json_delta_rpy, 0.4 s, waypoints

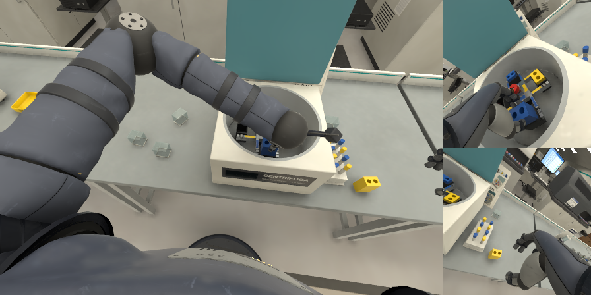R 377 -422 276, -1 0 -100, 99 -16 -1, 50, tips 15 14 124, 24 79 125, 6 79 125, -10 40 66, -21 39 60. L 459 -69 182, -1 0 -100, -100 -9 1, 27, tips 14 -25 124, 24 -67 125, 6 -68 125, -10 -43 56, -22 -42 51. Base. Camera 117 14 665, 51 11 -85, 21 -98 0

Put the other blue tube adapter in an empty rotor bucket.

{"right": {"position": {"x": -0.2, "y": 0.1, "z": 0.1}, "grip": 0.53, "thumb": {"thumb_x": 0.1, "thumb_y": -0.1, "thumb_z": 0.0}, "index": {"index_x": 0.0, "index_y": 0.5, "index_z": 0.0}, "middle": {"middle_x": 0.0, "middle_y": -0.5, "middle_z": 0.0}, "ring": {"ring_x": 0.0, "ring_y": 0.1, "ring_z": 0.0}, "little": {"little_x": 0.3, "little_y": -0.1, "little_z": 0.0}}, "left": {"position": {"x": 0.3, "y": -0.1, "z": -9.8}, "rotation": {"roll": 0.0, "pitch": 0.0, "yaw": -0.1}, "grip": 0.13, "thumb": {"thumb_x": 4.0, "thumb_y": -25.0, "thumb_z": -8.0}, "index": {"index_x": -1.7, "index_y": 13.7, "index_z": -4.0}, "middle": {"middle_x": -0.8, "middle_y": 13.0, "middle_z": -5.3}, "ring": {"ring_x": -0.1, "ring_y": -0.2, "ring_z": -0.3}, "little": {"little_x": 0.4, "little_y": 0.0, "little_z": 0.0}}}
